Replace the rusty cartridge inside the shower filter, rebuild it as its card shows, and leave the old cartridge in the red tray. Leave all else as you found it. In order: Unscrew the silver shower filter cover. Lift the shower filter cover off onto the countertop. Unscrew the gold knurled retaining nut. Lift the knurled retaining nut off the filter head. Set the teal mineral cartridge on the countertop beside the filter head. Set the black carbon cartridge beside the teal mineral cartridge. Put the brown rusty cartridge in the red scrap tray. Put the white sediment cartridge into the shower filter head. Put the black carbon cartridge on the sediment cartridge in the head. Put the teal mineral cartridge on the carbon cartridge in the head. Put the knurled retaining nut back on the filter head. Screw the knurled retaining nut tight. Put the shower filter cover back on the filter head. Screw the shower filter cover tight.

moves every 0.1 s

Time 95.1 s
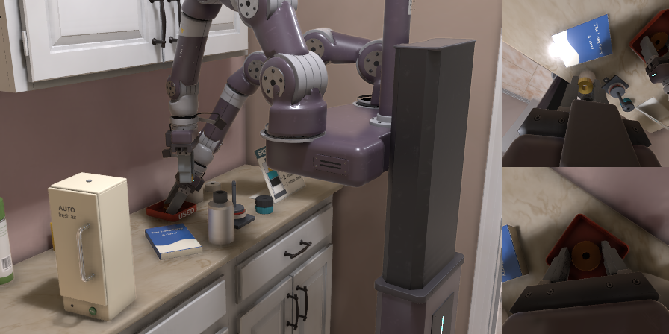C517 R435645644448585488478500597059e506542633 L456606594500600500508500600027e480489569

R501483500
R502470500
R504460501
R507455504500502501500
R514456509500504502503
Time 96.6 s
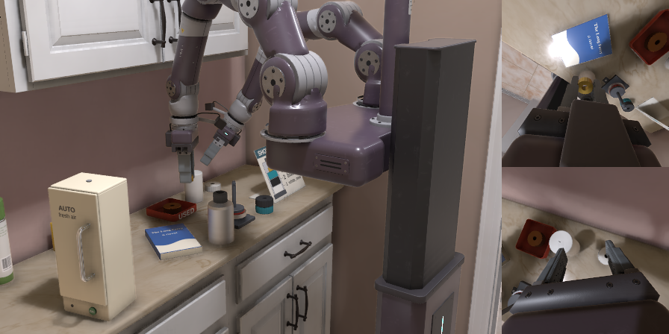C517 R460620687441581503507501600072e525520655 L456606594500600500508500600027e480489569

R508528530501504498500
R505533518501503499500
R502528508
R501519501
R500509498
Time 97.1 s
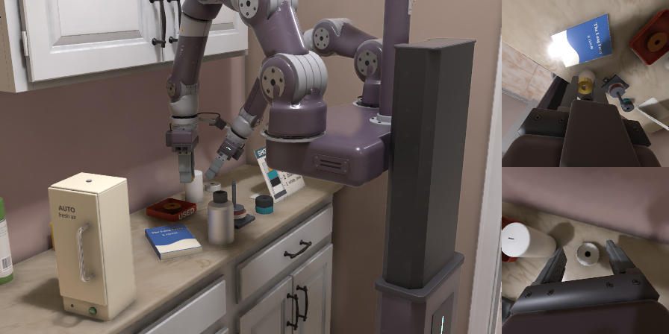C517 R462634697443582506511500599075e525535660 L456606594500600500508500600027e480489569

hold
hold
hold
hold
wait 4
R500504499
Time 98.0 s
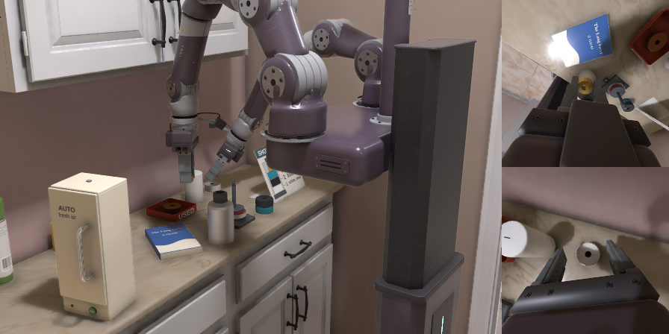C517 R462635697443582507511500599075e525535660 L456606594500600500508500600027e480489569

R499510500
R499516500
R499517500500500500500
R500515499
R500510499
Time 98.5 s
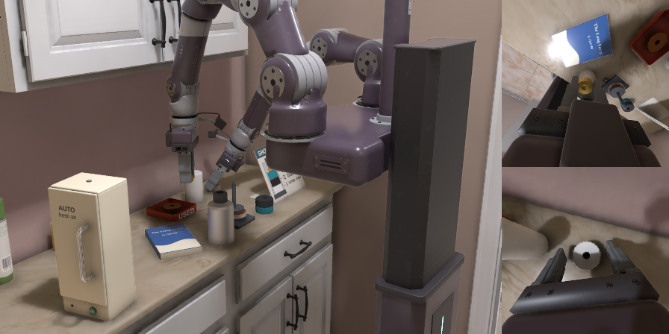C517 R461643697443582506511500599075e525544660 L456606594500600500508500600027e480489569

R501505499
hold
hold
R500498499500500500472
hold
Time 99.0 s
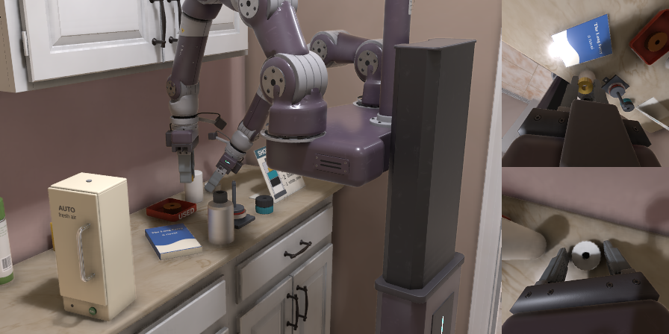C517 R461645697443582506511500599066e525546660 L456606594500600500508500600027e480489569

R501499499
hold
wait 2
R501491499
R501481498
R500467498
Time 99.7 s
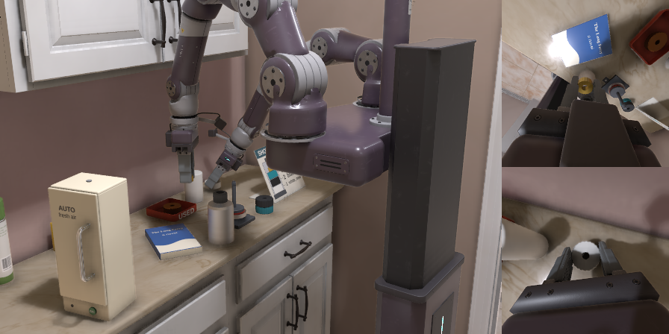C517 R461643698443582507511500599050e525542660 L456606594500600500508500600027e480489569

R500456495
R499450489500498500500
R498451480500497500500
R497464465500495500500
R495478452499494500500
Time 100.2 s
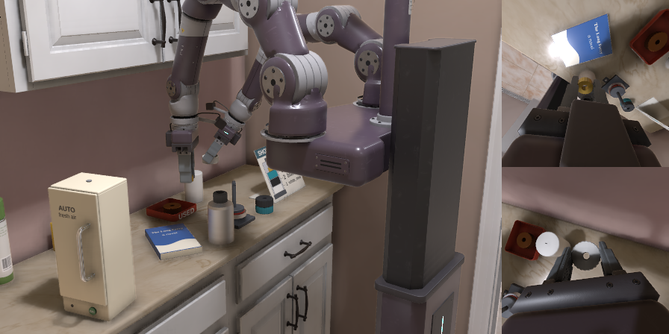C517 R460619689442582505507499600050e525518655 L456606594500600500508500600027e480489569

R496490445499493499500
R498496441500491499500
R501498441500490500500
R506497442499490500500
R513495443499489500500
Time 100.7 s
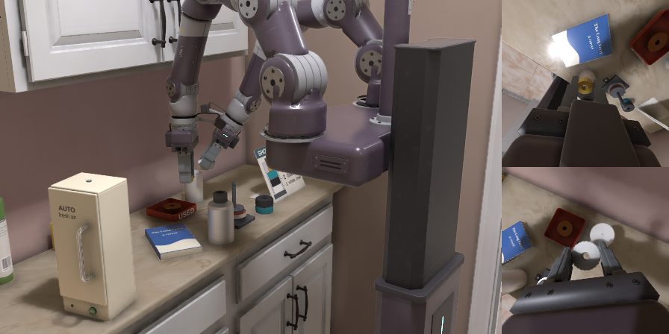C517 R461616659443582496492499600050e524510640 L456606594500600500508500600027e480489569

R520492445499489500500
R527489449499488500500
R532487453499488500500e514479483 Le500501499
R534488457499488500500
R533492461499489500500
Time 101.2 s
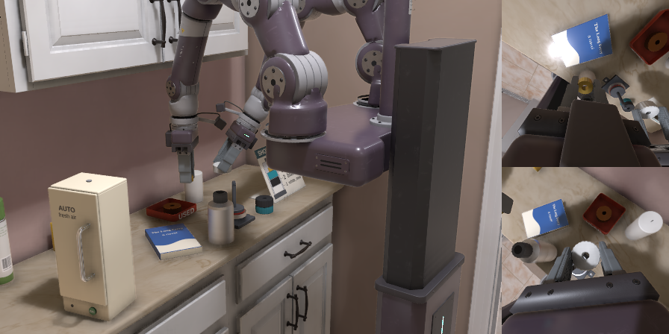C517 R474611635445582485474500597050e532500629 L456606594500600500508500600027e480489569

R523503474500492500500
R511511488
R504510496499498500500
hold
hold
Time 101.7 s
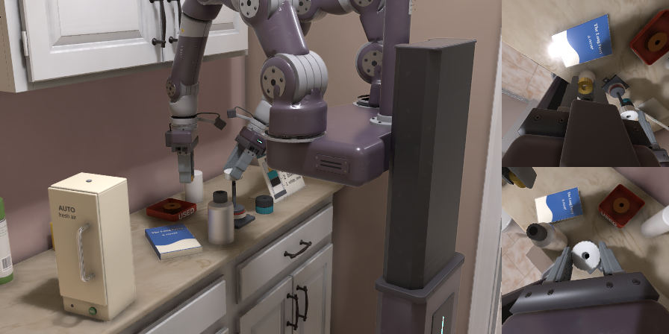C517 R482613627446582480465500594050e534501627 L456606594500600500508500600027e480489569

hold
hold
hold
R501503499
R501507499
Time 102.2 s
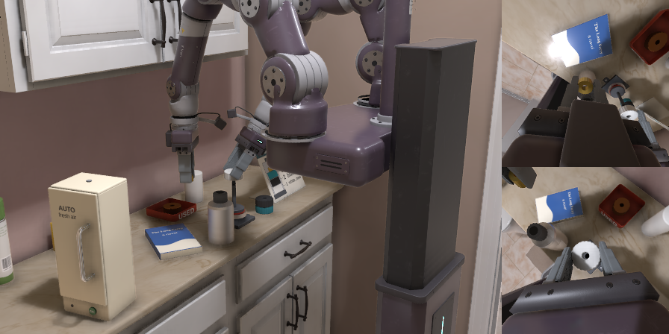C517 R482614627446582480465500594050e534502627 L456606594500600500508500600027e480489569

R501511499
R501515499
R502522499
R501527499
R501529498
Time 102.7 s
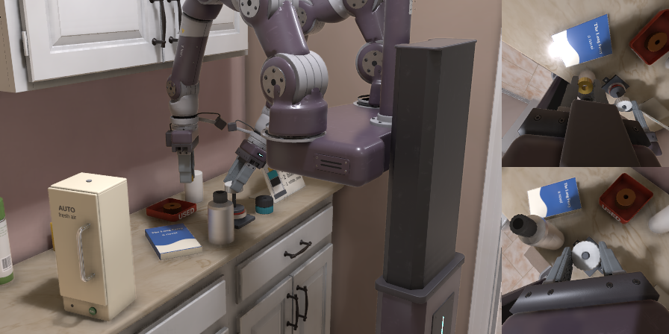C517 R482622627446582480465500594050e531511629 L456606594500600500508500600027e480489569

R502527498
R502522498
R502515498
R502506498500500499500
R502501498
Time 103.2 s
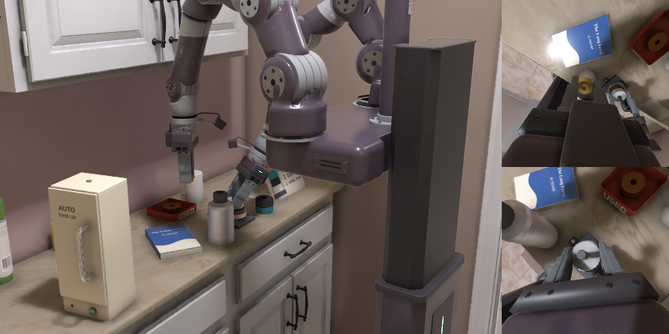C517 R482634627446582480465500594050e529521629 L456606594500600500508500600027e480489569

hold
hold
R502500498500500500526
hold
hold
hold
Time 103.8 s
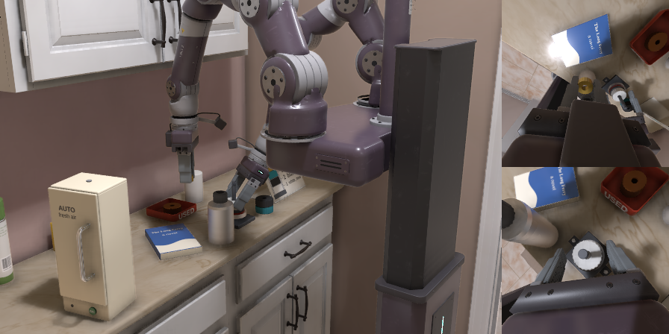C517 R482634626446582480465500594076e529521629 L456606594500600500508500600027e480489569

hold
hold
hold
R500493500
R500484500
R501473499
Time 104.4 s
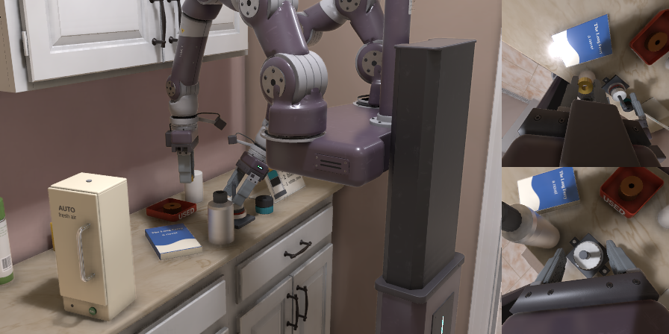C517 R482630627446582480465500594076e530518629 L456606594500600500508500600027e480489569

R500463499
R500457500
R504457503500501500500
R515468514500504499500
R527484525500507499500
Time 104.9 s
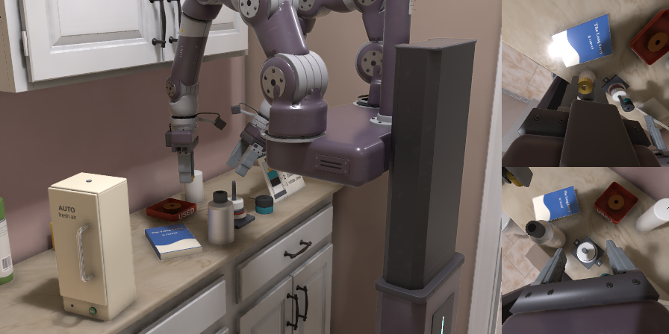C517 R485611629446582482468499595076e537499628 L456606594500600500508500600027e480489569

R534495531500509500500
R536504531499510500500
R531517527500508500500
R524529521500507500500
R516536513500505499500
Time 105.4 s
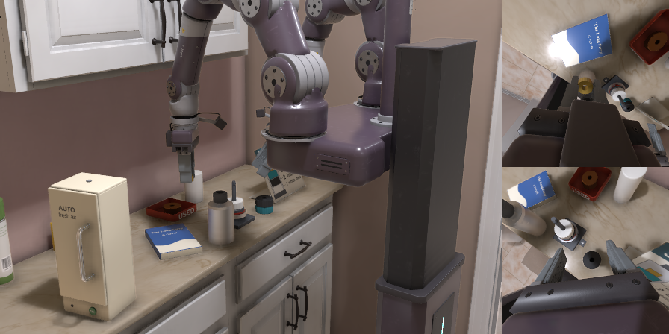C517 R501619646443582490484501599076e546503638 L456606594500600500508500600027e480489569

R510536507
R505528502501501500500
R503519499501501500500
R502509499
hold
